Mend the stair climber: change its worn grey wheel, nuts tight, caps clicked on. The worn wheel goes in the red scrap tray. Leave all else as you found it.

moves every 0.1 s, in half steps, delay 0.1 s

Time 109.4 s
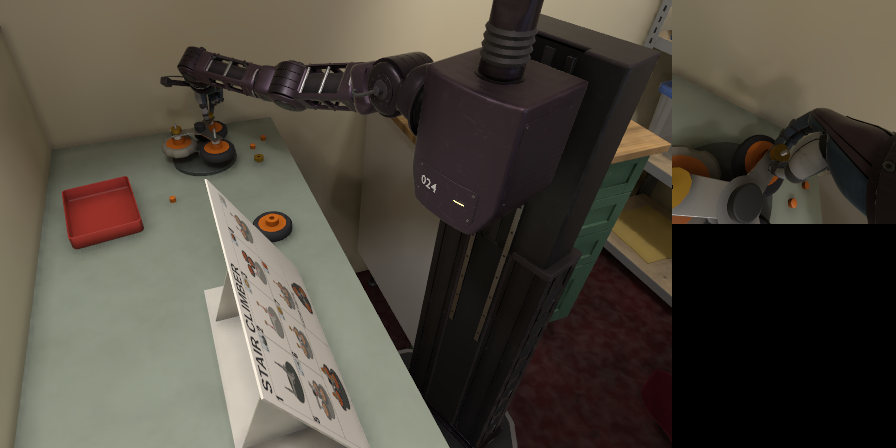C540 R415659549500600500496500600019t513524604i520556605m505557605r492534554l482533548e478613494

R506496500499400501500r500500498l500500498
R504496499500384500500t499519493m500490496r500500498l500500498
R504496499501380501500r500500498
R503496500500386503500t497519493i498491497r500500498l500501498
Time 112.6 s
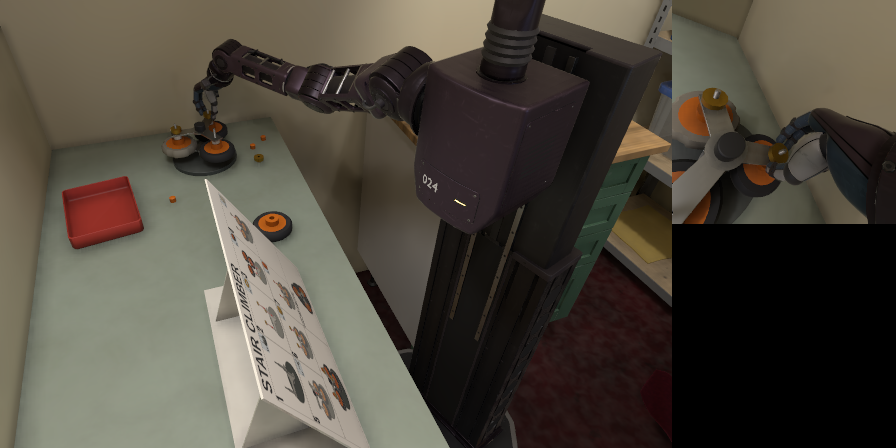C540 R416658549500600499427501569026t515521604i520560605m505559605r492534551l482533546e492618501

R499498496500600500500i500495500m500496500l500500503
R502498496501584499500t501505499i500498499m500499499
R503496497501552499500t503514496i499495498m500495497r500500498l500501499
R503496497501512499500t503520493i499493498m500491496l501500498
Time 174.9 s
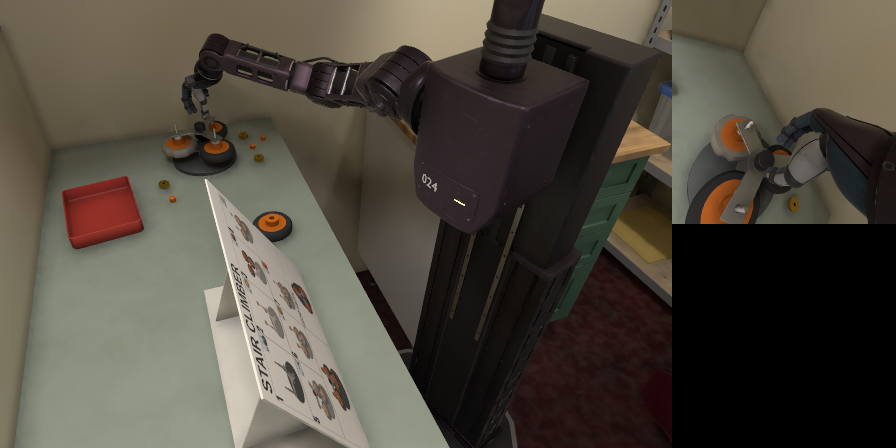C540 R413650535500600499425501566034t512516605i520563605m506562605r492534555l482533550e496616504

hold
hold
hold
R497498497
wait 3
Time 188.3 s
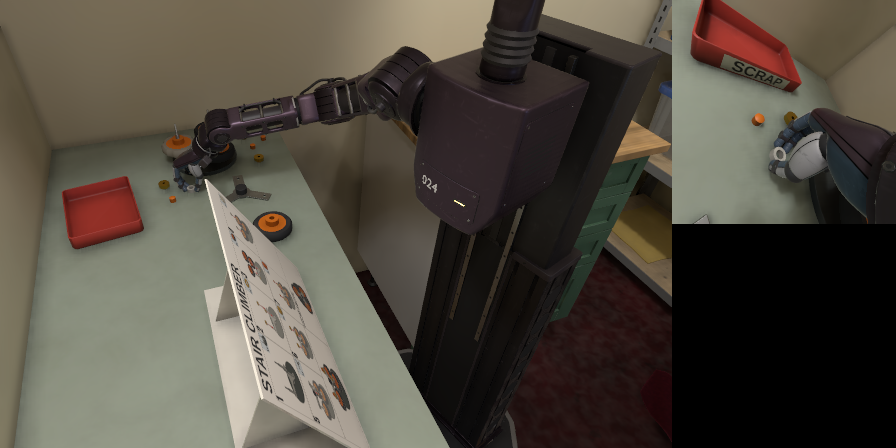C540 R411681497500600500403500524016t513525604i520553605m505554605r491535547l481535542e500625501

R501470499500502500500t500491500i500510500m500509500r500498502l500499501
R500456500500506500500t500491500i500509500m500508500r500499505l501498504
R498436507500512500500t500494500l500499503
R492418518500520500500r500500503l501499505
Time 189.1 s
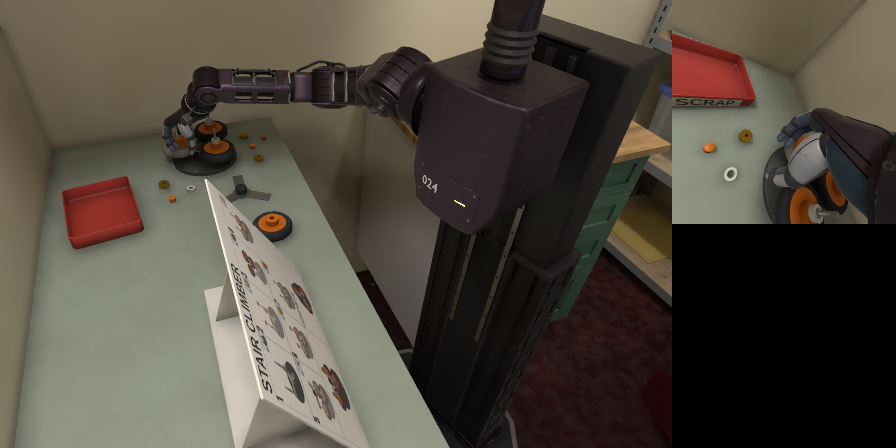C540 R407656507500600500411500546037t513515604i520564605m505564605r491535554l482533549e497618504

R462460595500530500500r500499501
R467478582500522500500
R478496559503516500500
R486502540503510500500
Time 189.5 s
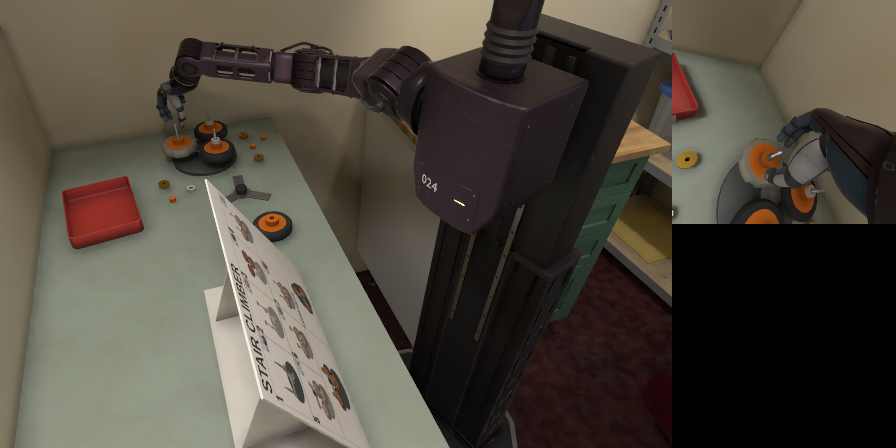C540 R400649525500600498422501562037t513515604i520564605m505564605r491534555l482533550e487608503

R495504521503506500500
R498502507501502501500
hold
hold
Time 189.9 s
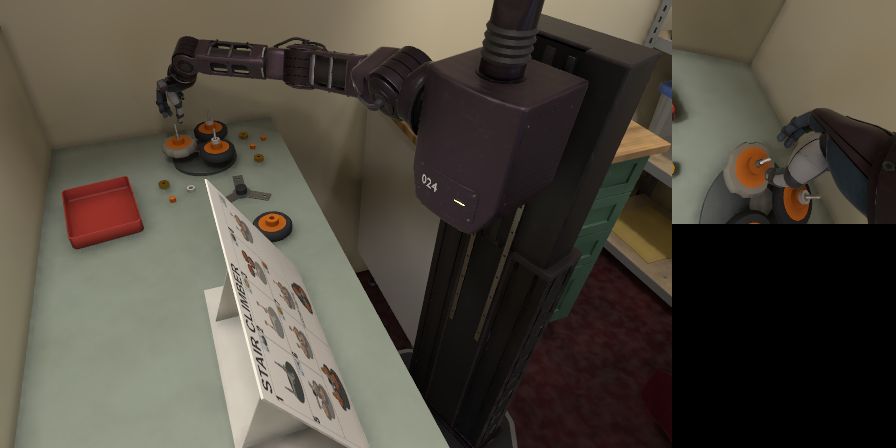C540 R398650530500600499424500565037t513515604i520564605m505564605r491534555l482533550e483605501

R503498497
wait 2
R503510497
R503522497
R503538497
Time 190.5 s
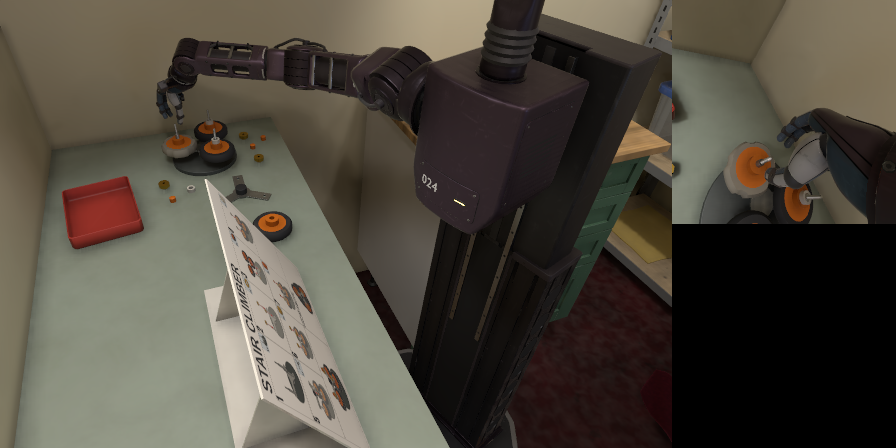C540 R398651530500600500424500565037t513515604i520564605m505564605r491534555l482533550e483605501

R503550497
R503552497
R503546497
R502534496
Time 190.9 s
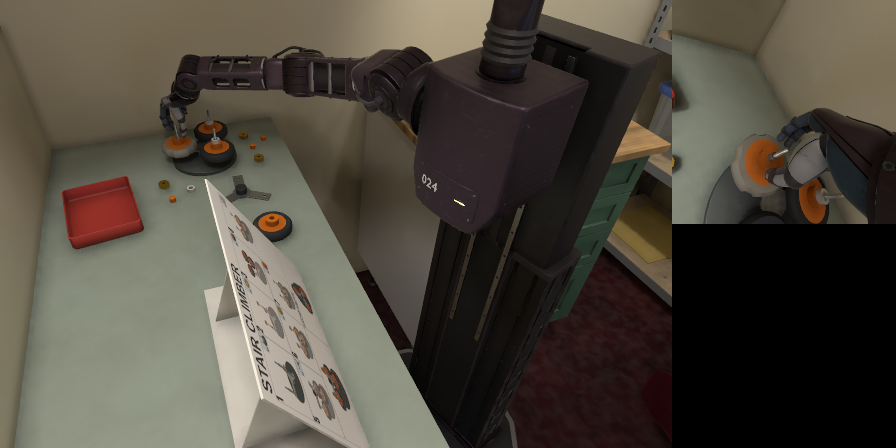C540 R398661530500600500424500565037t513515604i520564605m505564605r491534555l482533550e483608500

R502522496t500505500i499495500m500495500
R503512497
R504506499t500505500i500495500m500495500
Rt500504500i500495500m500494500
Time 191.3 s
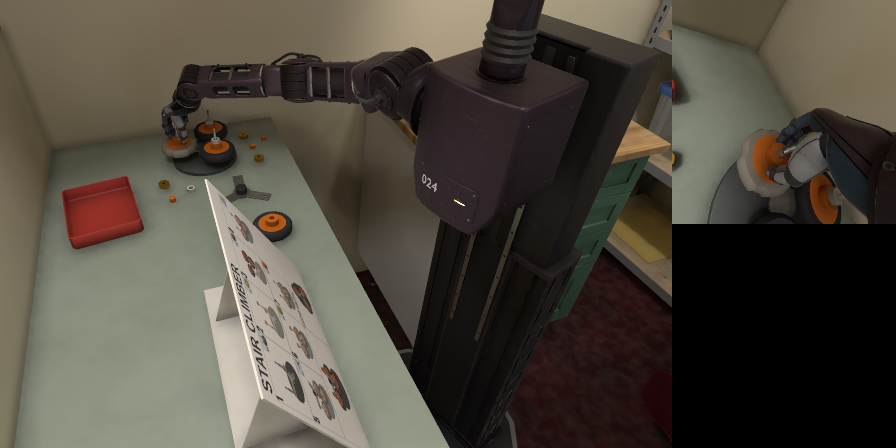C540 R398665530500600500424500565029t513519604i520560605m505560605r491534555l482533550e482611498

Rt500504500i500495500
Rt499500500i500499500m500499500
Rt501511497i499495498m500495497r500500499l500500499
Rt502522493i499490497m499489495r500500498l500500498
Rt503529489i498486496m499485494r500500497l501500498
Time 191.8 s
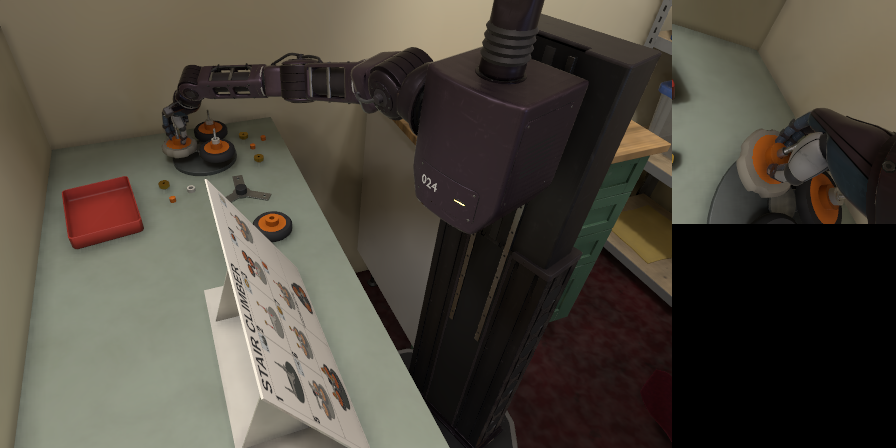C540 R398666530500600500424500565024t513521604i520557605m505557606r491534555l482533550e482611498

R503494497i498486496l501501498
R503488497i498485496m500485494r500500498l501501498
R501476499i498485495r500500498
R503464497r500500498l500500498e501478510
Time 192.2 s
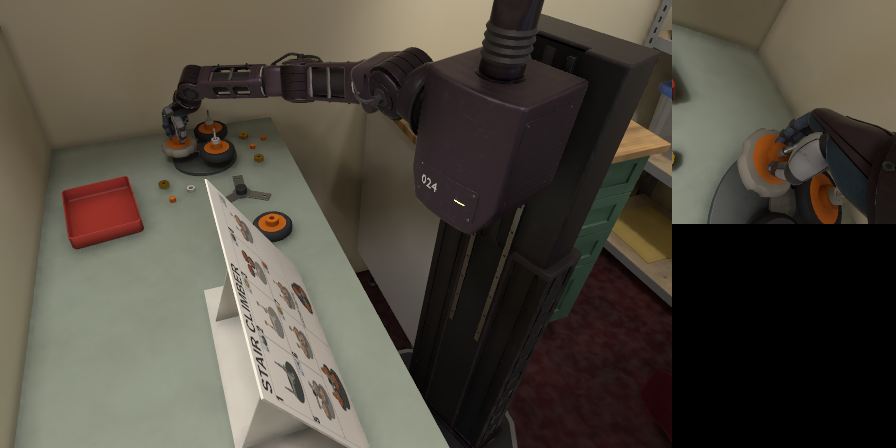C540 R398665530500600500424500565021t513523604i520556605m505556605r491534552l482534547e482611498

R503448497
R503436497i498487496r500500498l500500498
R503432497
R503434497
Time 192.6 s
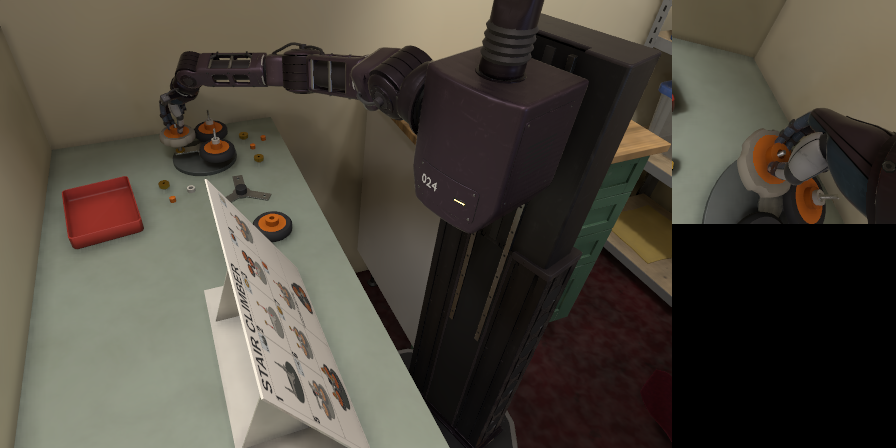C540 R398656530500600500424500565021t513522604i520556605m505556605r492534550l482534545e483606501

R503446497r500501499l500501499
R503462497
R503480497
hold
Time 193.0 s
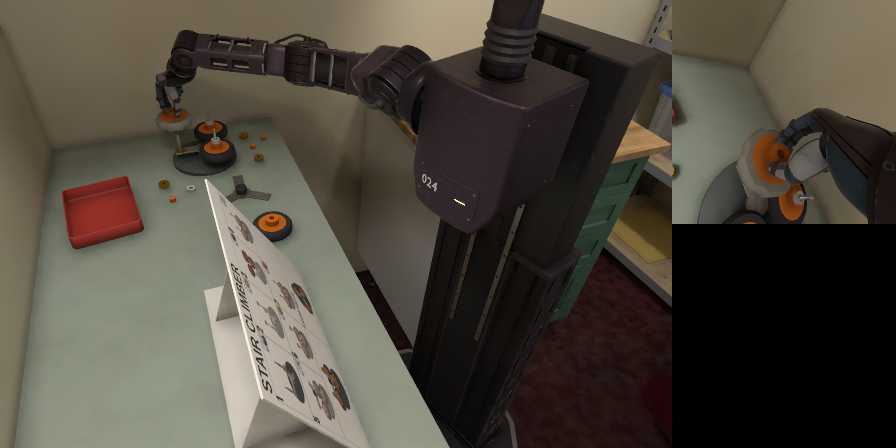C540 R398646530500600500424500565021t513522604i520556605m505556605r492534548l482534544e484603502

Rt502528489r500501499l500501499
hold
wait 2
Re496508496
hold
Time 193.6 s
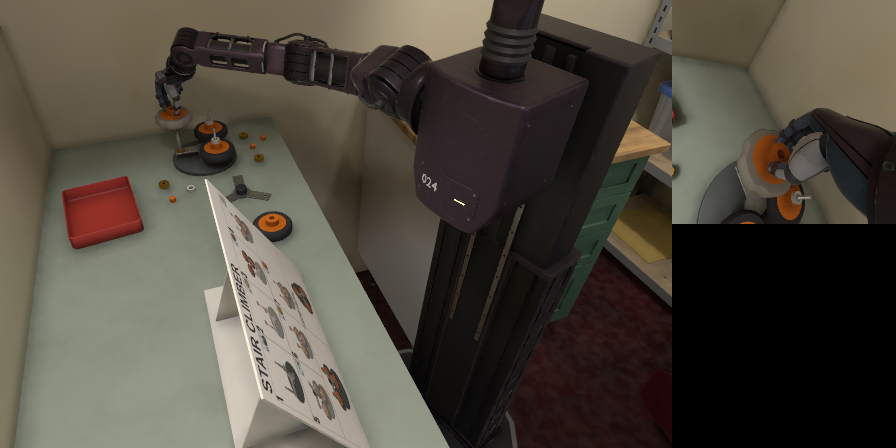C540 R398645530500600500424500565021t513523604i520556605m505556605r492535547l481536543e484603502

R502498496e498516491
R499488487500498500500e496504496
R493482474500496500500e492494497
R483484453500490500500e489486497
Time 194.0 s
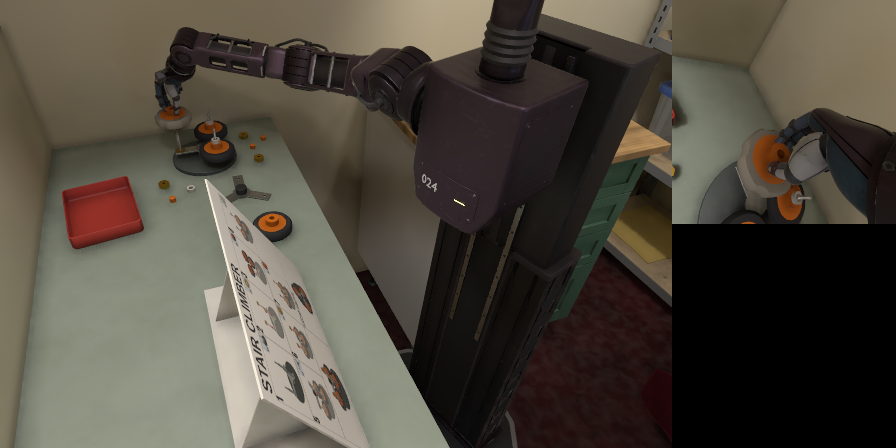C540 R398645529500600499424500565021t513523604i520556605m505556605r492535547l481536543e483605501

R473494430500486500500e483484491
R464506405500482500500
R458516389500480500500e467486476
R455524384500478500500e459504464
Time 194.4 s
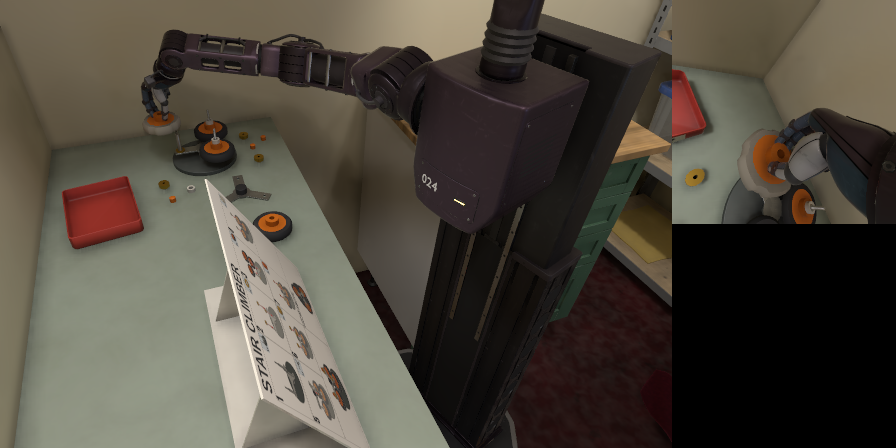C540 R393644516500600500418500558021t513523604i520556605m505556605r492535547l481536543e480602500

R454528385499476501500
R454532385499476501500
R454536382499476501500
R455538381499476501500
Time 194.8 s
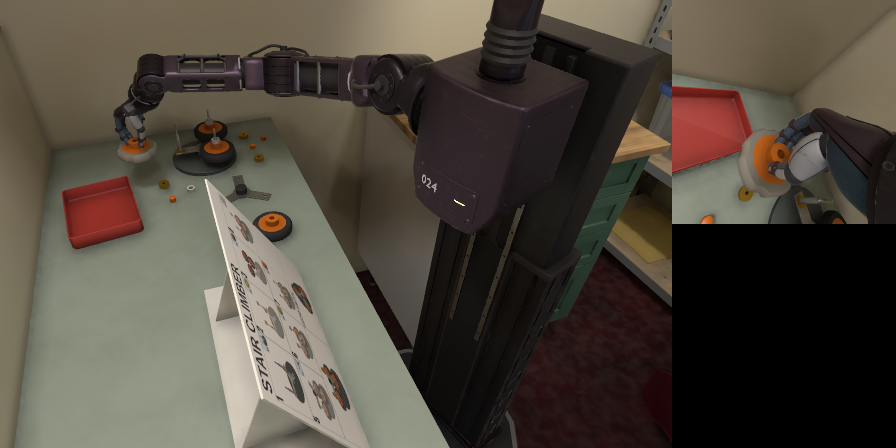C540 R383650494501600500411500545021t513523604i520556605m505556605r492535547l481536543e472606491

R456540388500478500500
R464540405501482501500
R470536424500486503500
R484530450499490501500
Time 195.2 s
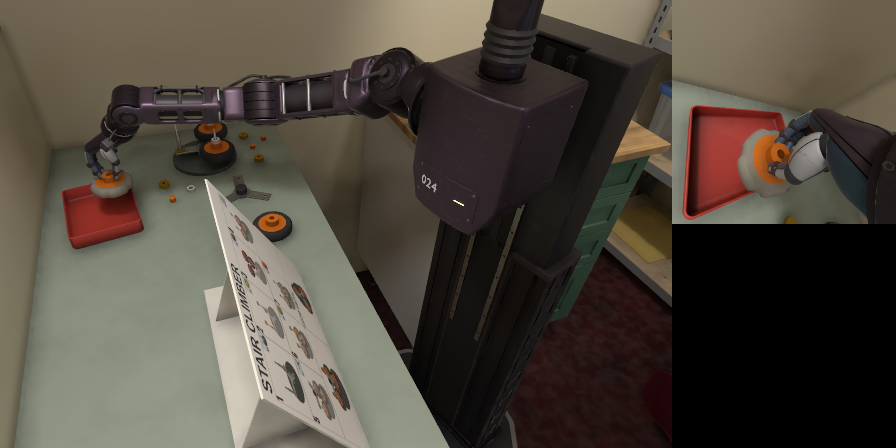C540 R374658473501600500405501531021t513523604i520556605m505556605r492535547l481536543e464614475

R491522470500494500500
R499512487
R502504496
hold
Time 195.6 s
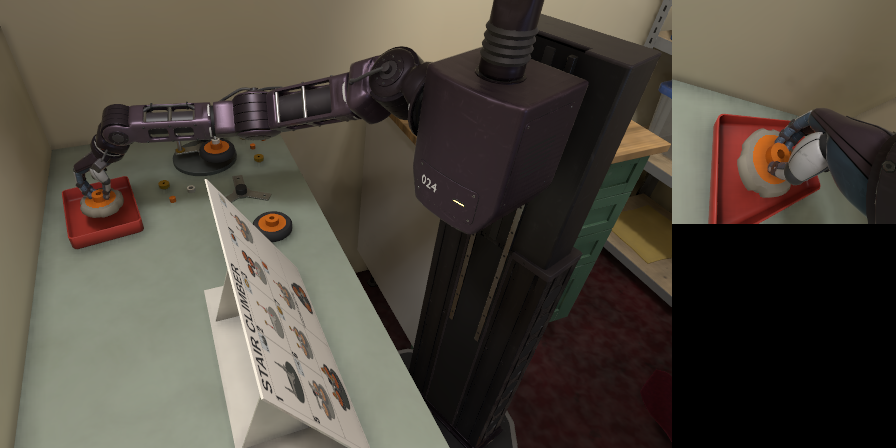C540 R371663465501600500403501526021t513523604i520556605m505556605r492535547l481536543e461616467

R503498500499500501500
hold
hold
R504504499
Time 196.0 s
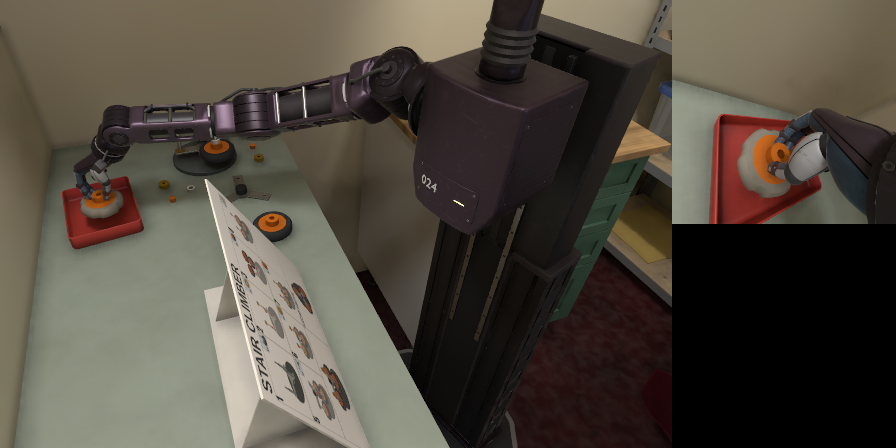C540 R371663465500600499403500526021t513523604i520556605m505556605r492535547l481536543e461616468

R504516499
R503530497
R501542499t501528488i498486495r500501500
R503540500
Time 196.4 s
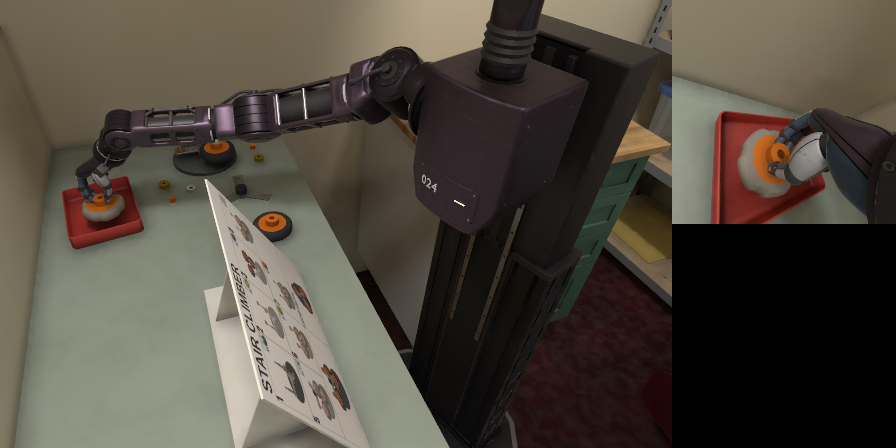C540 R371667465500600499403500526021t513523604i520556605m505556605r492535547l481536543e461617466

R504530499
R504516499
R504508499
hold
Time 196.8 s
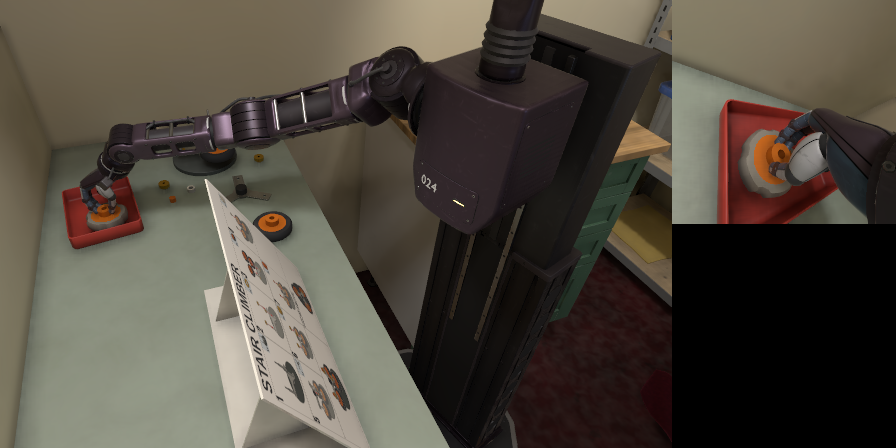C540 R371674465500600499403500526021t512523604i521555605m505556605r492536547l481536543e461618463

hold
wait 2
Rt504528489
R503496500
hold
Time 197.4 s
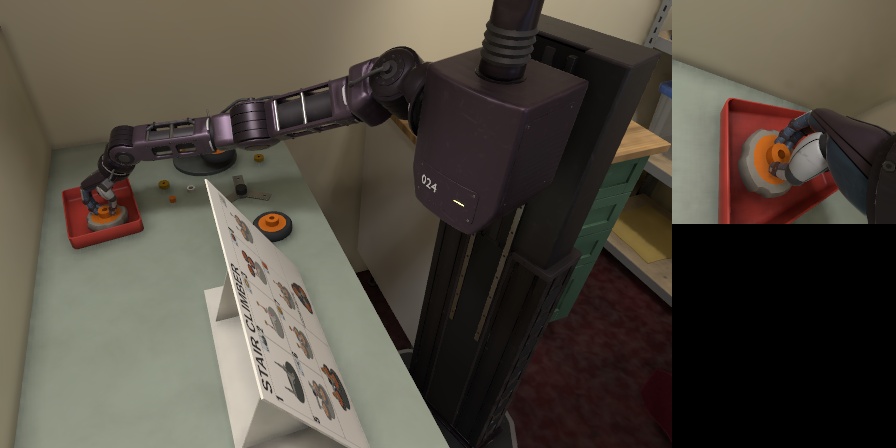C540 R371674465500600500403500526021t512523604i521555605m505556605r492536547l481536543e460618463

hold
Rt503526490i497487496m500487495
Rt501513497i499494499m500493498
R504496499500498500500t500499500i501500500m499500500
Rt500498500i501502500m500502500
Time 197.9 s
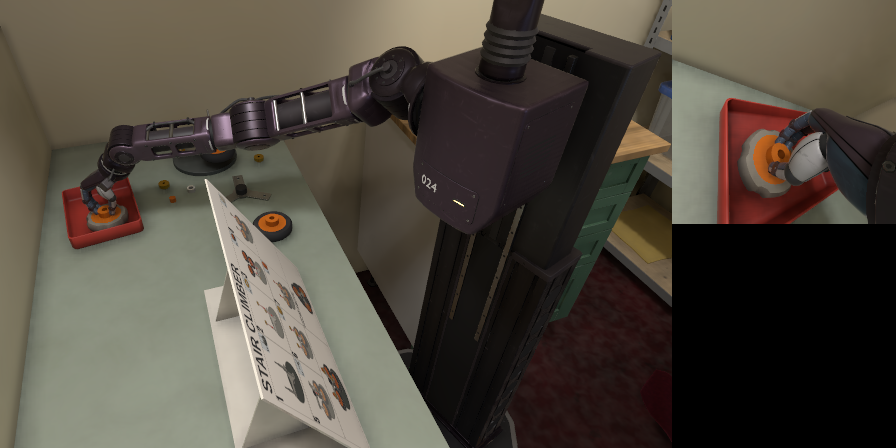C540 R371674465500600499403500526021t512522604i520556605m505557606r492536547l481536543e460618463

R504496502500500500500t500497500i500504500m500504500
R503492500t500493500i499508500m500508500r500499502l500499502
R504486499i499506500m500506500r500498503
R506474497501496501500t500496500r500497504l501498504
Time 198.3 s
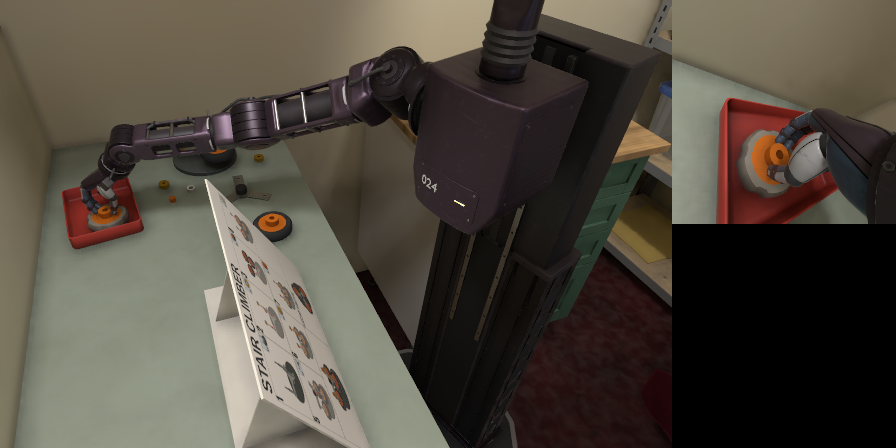C540 R371674466500600499403500526031t512518605i521560605m505561606r492536548l481535543e460618463

R513464499501492501500t500499500m500500499r500499505l501498503
R537458501500484500500l501498503
R564460501500476500500r500501503l500499502
R593470501500472500500t501501500r500500502
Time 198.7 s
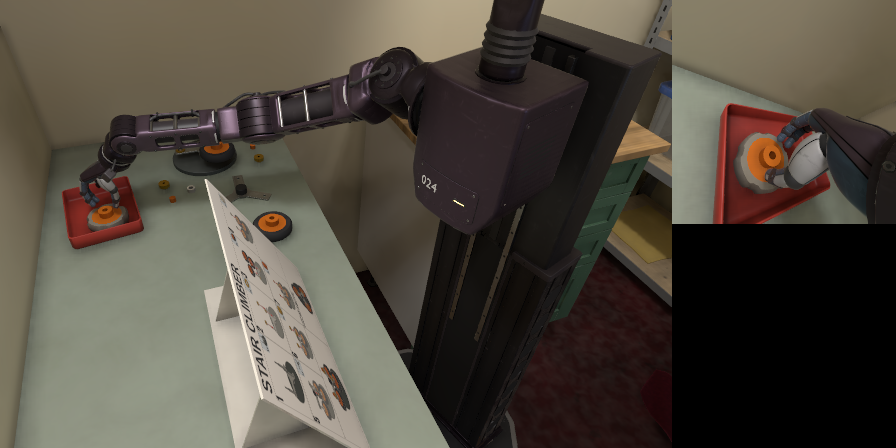C540 R374668465500600500402500520038t512514605i520564605m505564605r492534553l482533547e464619471

R610478499499472499500l500500501e570448626
R608488496499476499500l500500501e559424609
R597496492497482497500e546428577
R587502488497486497500e548470551
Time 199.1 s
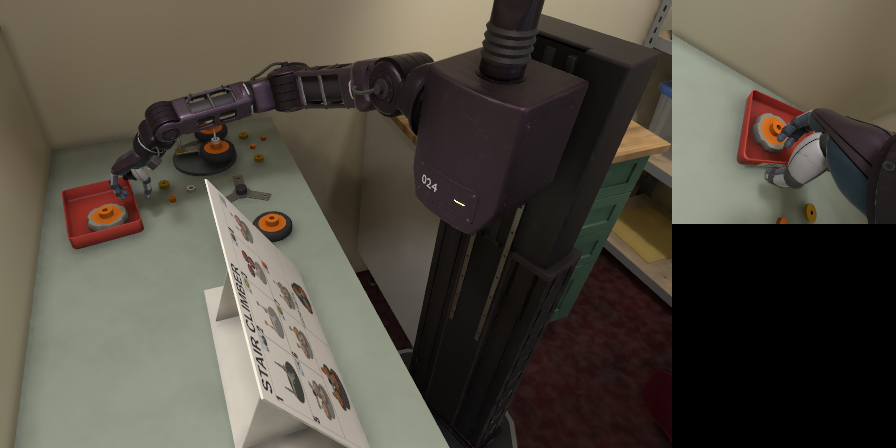C540 R393663466499600501400499503037t513514605i520564605m505564605r492534555l482532549e477611494

R597504490499484496500l500501501e570520544
R612504495500484497500
R623506501500484500500
R626506501500486500500
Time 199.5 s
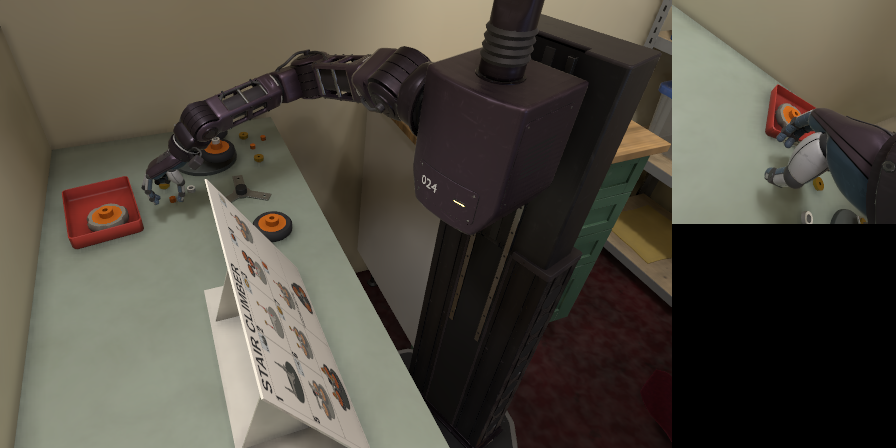C540 R412664463500600500400500491037t513515605i520564605m505564605r492534555l482533550e491611504

R625510499501486499500
R623512498501486499500e617538512
R625514496500488497500e630554494
R623514495499488499500e635552481
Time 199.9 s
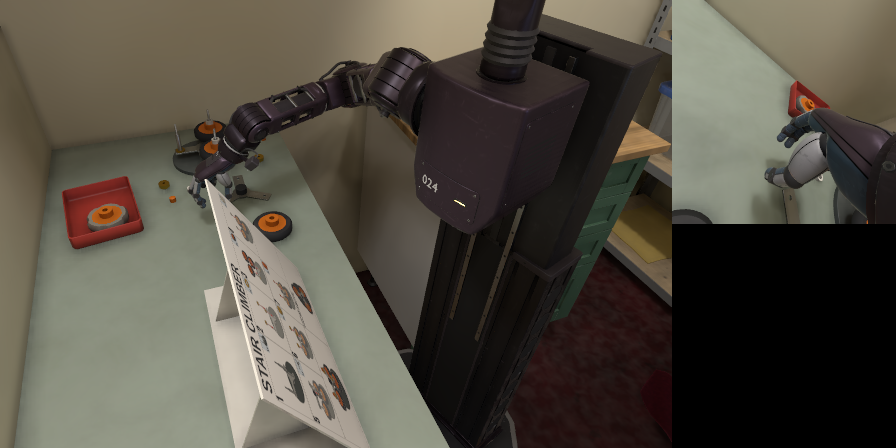C540 R437665463500600500402500481037t513515605i520564605m505564605r492534555l482533550e514619509

R609514494500490500500e624544472
R594514495501490499500e610536466
R567510496e583524472
R545508496499496499500e558514477
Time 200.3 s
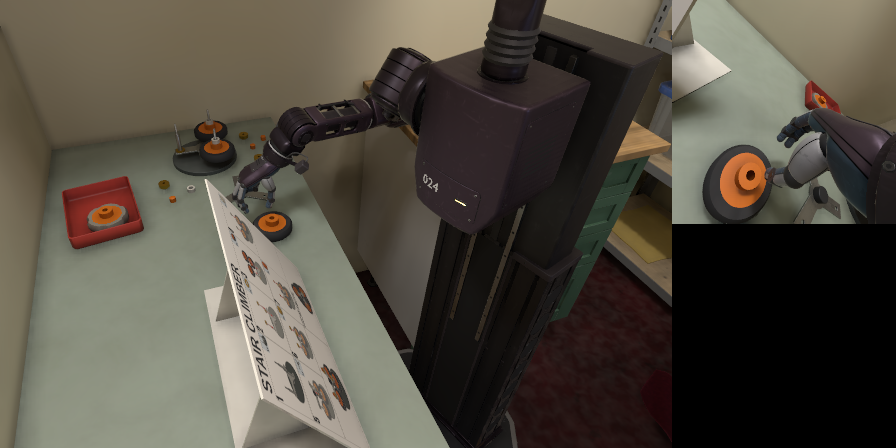C540 R459668462499600500403499474037t513515605i520564605m505564605r492534555l482533550e539629504

R526504498e533508486
R511502498e514504492
hold
hold
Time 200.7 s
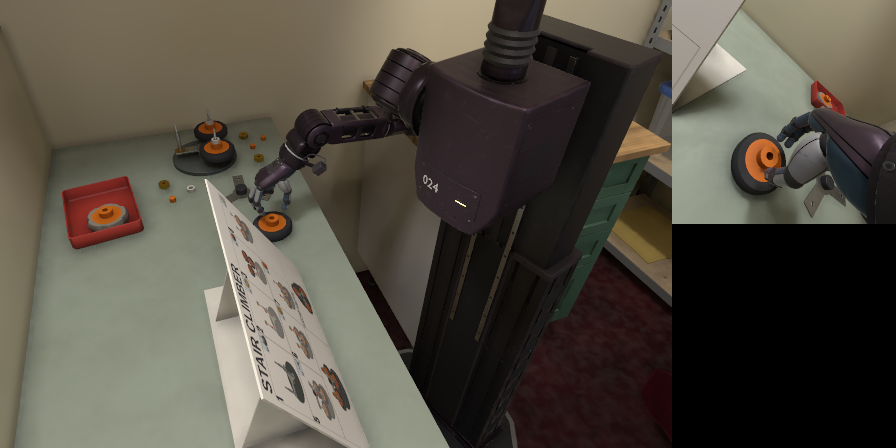C540 R466669462500600499404500472037t513515605i520564605m505564605r492534555l482533550e547631500

hold
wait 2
R496502496
hold
hold
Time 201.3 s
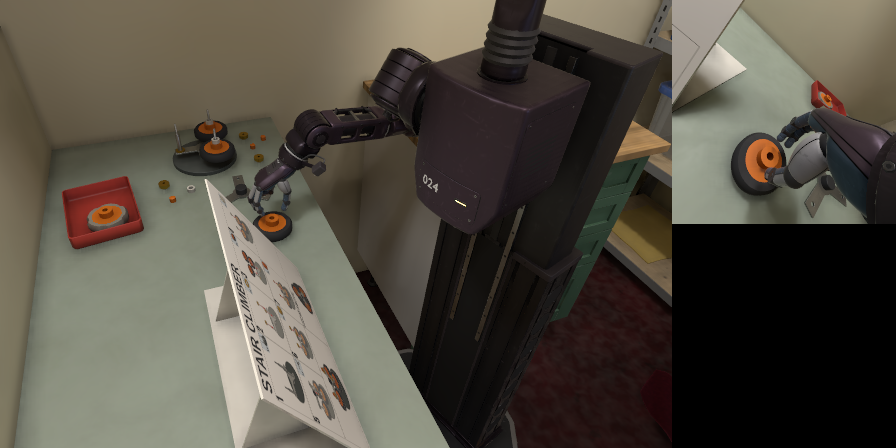C540 R465669462500600499404500472037t513515605i520564605m505564605r492534555l482533550e547631500

hold
R499512496
R497524494
R497528494
R500524497t500505500i500495500m500495500
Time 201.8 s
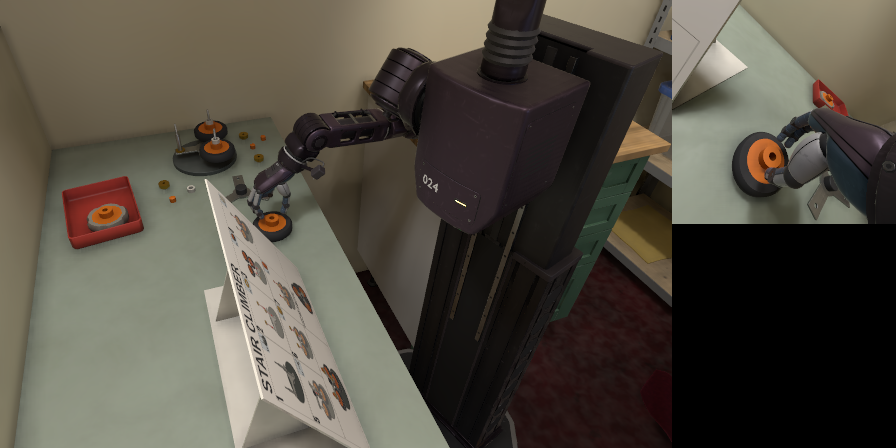C540 R465672462500600499404500472037t513515605i520564605m505564605r492534555l482533550e547632499

R500516497m500490500
R500510497t500505500i500495500m500496500
Rt500504500i500495500m500495500
Rt500504500i500495500m500502500
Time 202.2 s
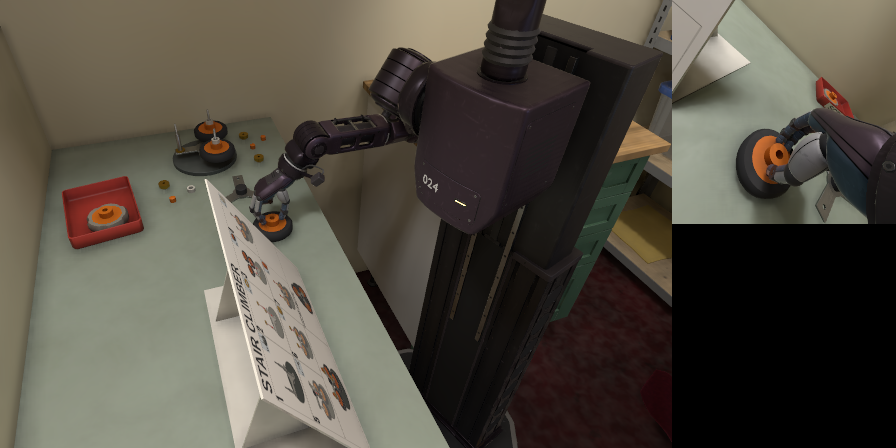C540 R465675461500600499404500472027t513519605i520559605m505557605r492534555l482533550e547634498

Rt500501500i500499500m501500500
R499500499501498499500t501512497i499495498m500495498r500500499l501500499
Rt502522492i498489496m500489496r500500497l501500498
R500498497500500500500t501517495i499491498m500493498
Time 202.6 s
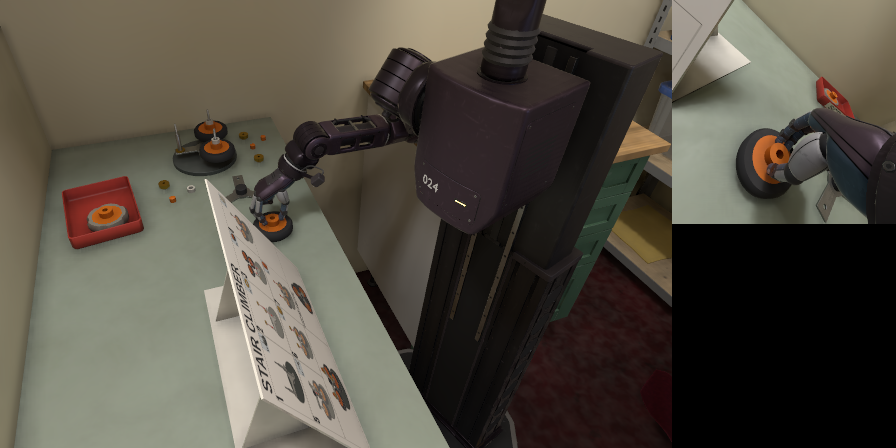C540 R465675462500600500404500472024t513521605i520557605m505557605r492534555l482533550e547634498

R500494497t501517495i499490498m500493498l500500498
R499488499t501519494i498489497m499492497r500500498l500500498
R490478507500504500500t502521493i498487496m499489496r500500498
R482470516500508500500t503522493r500500498l501500498
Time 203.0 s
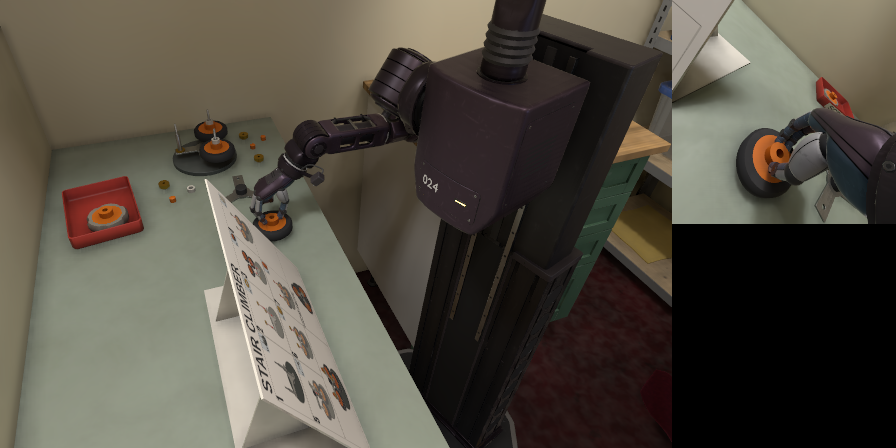C540 R465675462500600499404500472022t512522604i520557606m505556605r492534552l482533547e547633498

R465460533501514501500i498487496r500500498
R450456546501520499500t504525491i498485496m500489496r500500498l500500498
R434450564501528499500t504528489i497484495m500488495r500501498l500500498
R423450573500532500500t504529488
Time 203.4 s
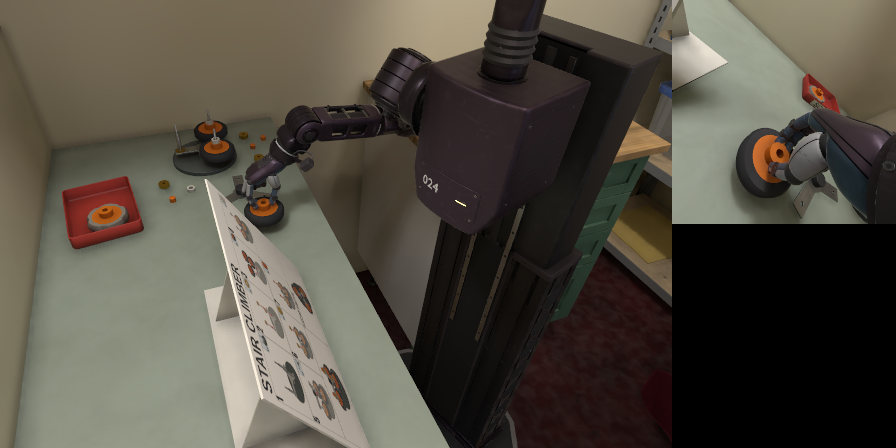C540 R459667468500600500402500481021t512522604i520556605m505555605r492533550l483533545e542631501

R419450580501536501500i497483494m500487495l500501499
R417452582501536501500r499501499e430464527
R416454583501536501500e428454528
R415456582501536501500t503527490i498484495m500488495l500501499e424460518
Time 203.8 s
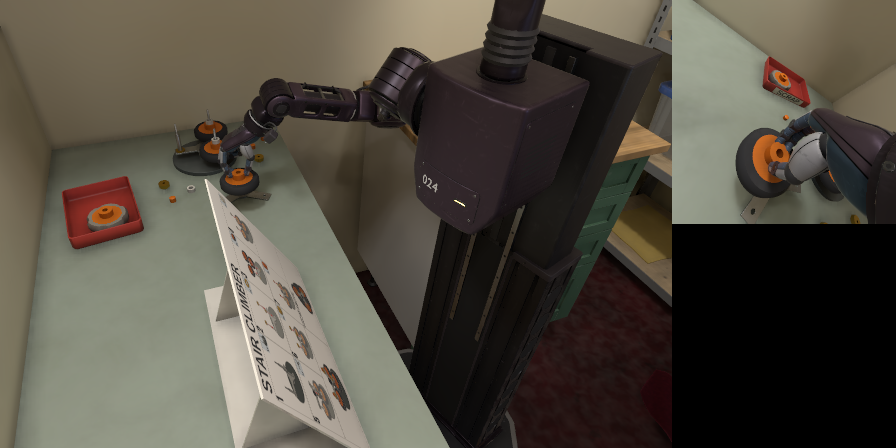C540 R443658484501600499400501504020t513523604i520556606m505555605r492535548l482534544e528628505

R415460584503538500500t503524491i498485495m500489495r500501499e424462513
R415462584503538500500t503522492i498487496m499490496e423448514
R413464586503538500500t503519494i498489497m499492497e420446508
R415466584501536501500t503517495e417450498
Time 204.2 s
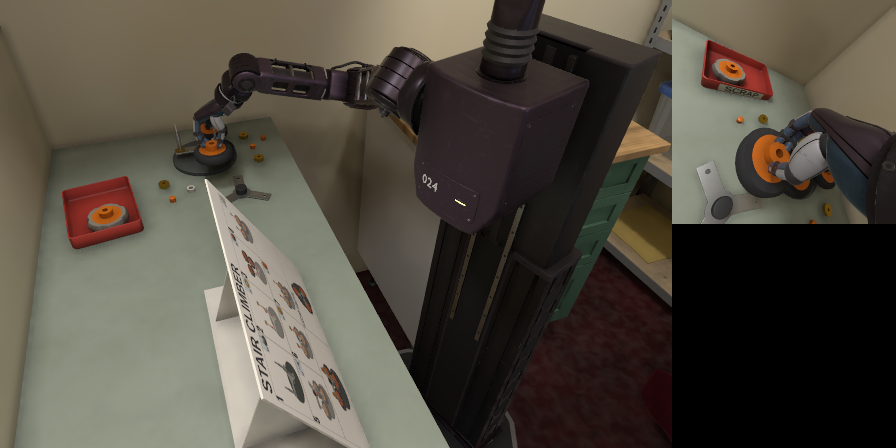C540 R426650502501600499404501529021t513523604i521556606m505555605r492536547l482535543e513618509

R415470584501536501500m500493497e414452489
R415474584503536500500t502516495e410444482
R425482575503534500500t502519494i498488496m500492497
R437490561504528502500t503525491i497485495m500490496
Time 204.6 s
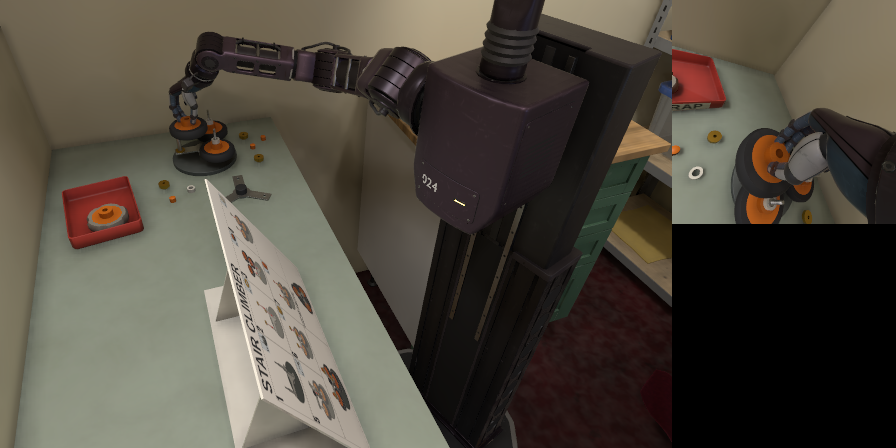C540 R409644519501600498415502552021t513522604i521557606m505555605r492536547l482535543e496608508

R457502542504520502500t503528489i497484494m500488495
R475508529504512502500i498483494
R489508515t503529489i498483494
R500502506501502501500t503529488
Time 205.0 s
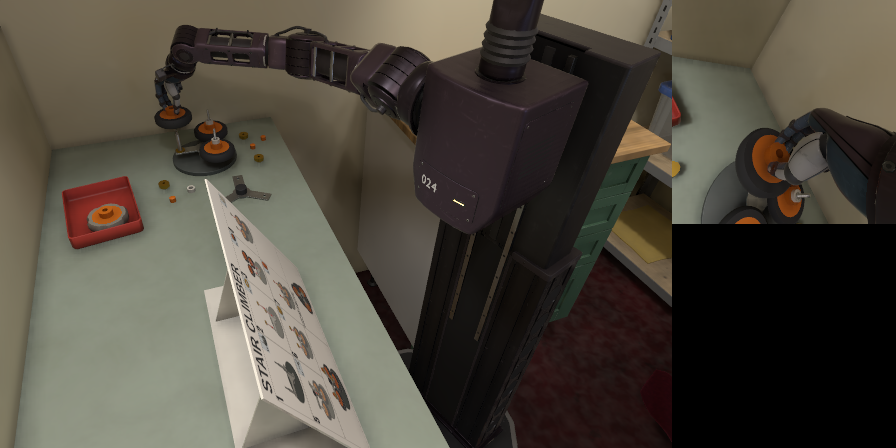C540 R398644529501600499423501564020t513522604i520556605m505554605r492536547l482535543e484599503

Rt503528489i497484494
Rt503525491i497485495m500490496
Rt503523492i498486495m500491496
Rt503522493i498487496
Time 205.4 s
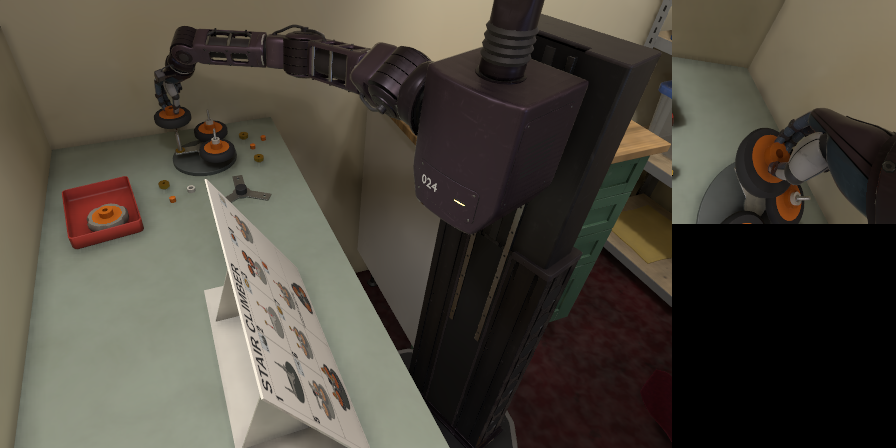C540 R398645530500600499424500565020t512522604i520556605m505555605r492536547l482535543e483599503

Rt503520493i498488496m500492497
R504498496t503520494
Rt503519494m500493497
Rt503523492i498486495m500491496
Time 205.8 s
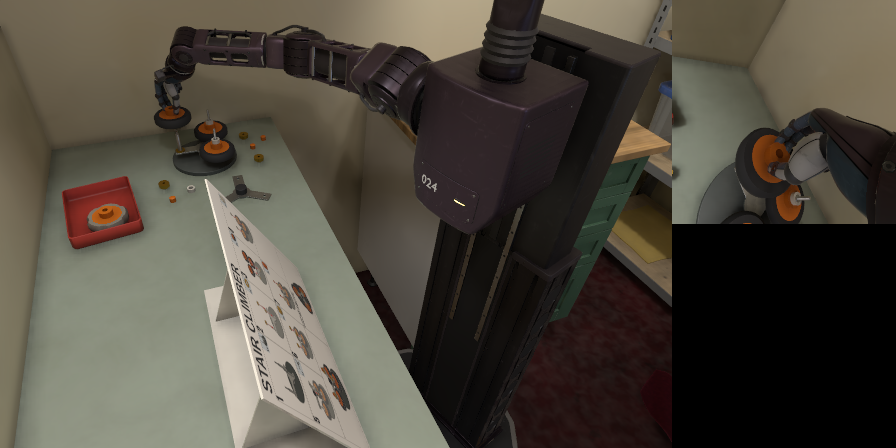C540 R398645530500600500424500565021t513522604i520556605m505555605r492536547l482535543e483599503

Rt503525491i498485495m500490496
Rt503528489i498484494m500489495
Rt503529488i497483494m500488495
R503498497
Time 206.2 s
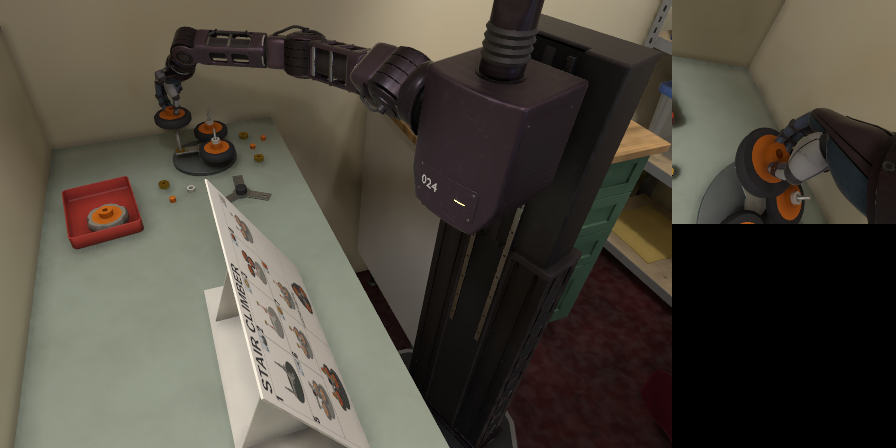C540 R398645530500600500424500565020t513522604i521556605m505555605r492536547l482535543e484599503

R504502499t504528489
R503508500t504527489i497484494
R503512500t503526490i497485495m499489495
R503516497t503524491i498486495m499490496
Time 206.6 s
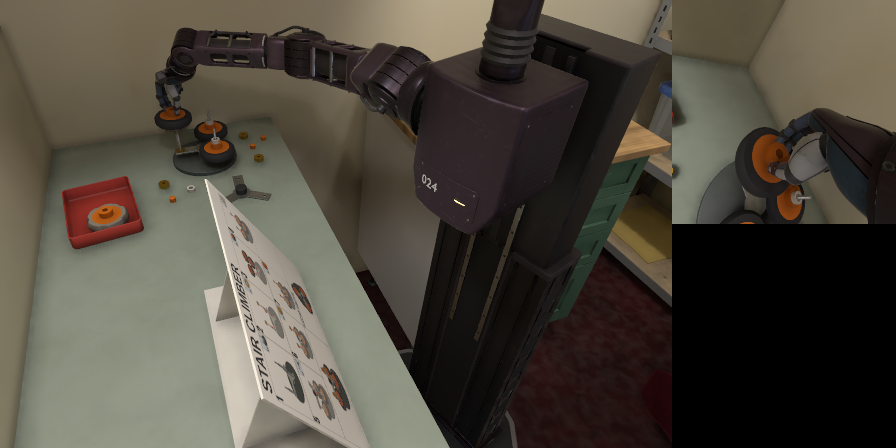C540 R398646530500600500424500565020t513522604i520556605m505555605r492536547l482535543e484599503

R503524497t503523492
R503526497
R503524497t503524491
R502520496
